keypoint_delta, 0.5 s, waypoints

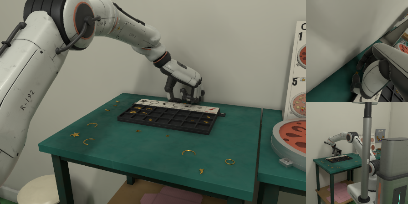R 110 351 929, 1 99 13, 100 -1 -1, 6, tips 24 47 154, 25 87 157, 9 62 105, -14 57 94, -30 56 84. Base. Camera 1198, -1 34 94, 100 2 0

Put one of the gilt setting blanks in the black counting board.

R500504500506500500494500500t500505500i501492500m500500500r500500500l500500500 B500500500
